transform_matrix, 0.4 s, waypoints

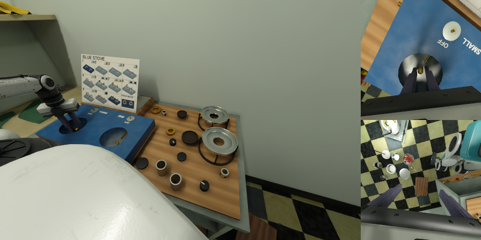R 220 -381 210, 0 0 -100, 0 100 0, 128. L 123 764 59, -1 0 -100, 90 -44 -1, 27. Base. Head 40 41. Camera 134 54 519, 57 48 -66, 64 -76 0
right matrix: -1.000 0.000 0.000 0.220 0.000 1.000 0.000 -0.381 0.000 0.000 -1.000 0.210; gripper: 0.128
left matrix: 0.437 0.899 -0.010 0.123 0.899 -0.437 0.000 0.764 -0.004 -0.009 -1.000 0.059; gripper: 0.027
base: 0.000 0.000 0.000
head: 0.700 0.720

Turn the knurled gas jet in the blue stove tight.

left matrix: -0.287 0.958 -0.008 0.124 0.958 0.287 -0.008 0.764 -0.005 -0.010 -1.000 0.059
